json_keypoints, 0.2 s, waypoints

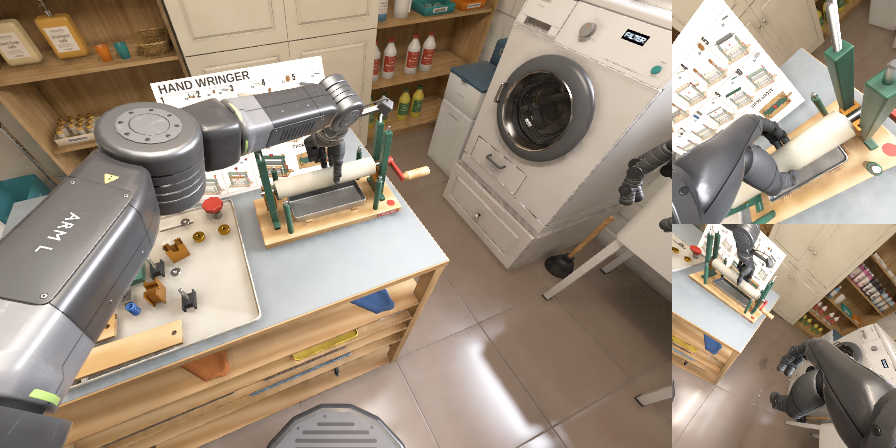R 328 -397 1161, 0 0 -100, 94 34 0, 32, tips 15 23 124, 23 70 125, 6 71 126, -10 40 66, -22 39 60. L 627 5 959, -18 -5 -98, -92 -34 19, 37, tips 15 -21 124, 24 -73 125, 6 -73 125, -10 -43 56, -22 -41 51. Base. Head 0 50. Camera 73 -3 1440, 63 0 -77, 0 -100 0
{"right": {"points": [328.0, -397.0, 1281.1, 303.4, -405.6, 1161.0, 352.7, -387.9, 1161.1], "thumb": [15.2, 22.9, 124.1], "index": [23.2, 70.0, 125.5], "middle": [6.4, 70.5, 125.5], "ring": [-10.2, 40.0, 65.6], "little": [-21.6, 39.1, 59.6]}, "left": {"points": [649.5, 11.7, 1076.9, 600.9, -4.3, 964.6, 653.8, 15.0, 953.6], "thumb": [15.0, -20.5, 124.4], "index": [23.5, -72.7, 125.3], "middle": [6.0, -73.0, 125.3], "ring": [-10.0, -43.0, 55.6], "little": [-21.7, -41.3, 50.9]}, "base": [0.0, 0.0, 0.000], "head": [-0.001, 0.873]}

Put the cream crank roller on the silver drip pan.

{"right": {"points": [327.7, -397.1, 1281.1, 303.1, -405.7, 1161.1, 352.5, -388.0, 1161.1], "thumb": [15.3, 22.9, 124.2], "middle": [6.5, 70.5, 125.6], "ring": [-10.3, 39.9, 65.1], "little": [-21.3, 39.1, 59.8]}, "left": {"points": [649.1, 11.9, 1076.6, 607.1, -1.3, 962.9, 646.1, 13.0, 954.8], "thumb": [17.9, -51.1, 115.2], "index": [22.0, -56.9, 121.3], "middle": [5.5, -59.2, 120.8], "ring": [-10.1, -43.3, 55.4], "little": [-21.2, -40.9, 51.7]}, "base": [-0.1, -0.2, 0.000]}
